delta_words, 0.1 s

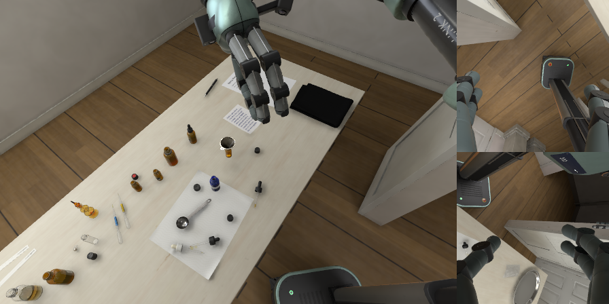R 35 230 213, 32 63 -71, 11 -77 -63, 77, tips 0 -50 146, 12 44 147, -12 44 147. L 65 259 -501, 0 100 0, -13 0 99, 126, tips 0 75 145, 12 -74 147, -12 -74 147. Camera 761, -4 85 53, 100 5 0

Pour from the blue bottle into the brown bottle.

R left 21 down 31 near 9 tipnear 15 cw 3 tipright 5 close 10t500505500i500497500m500497500 L right 1
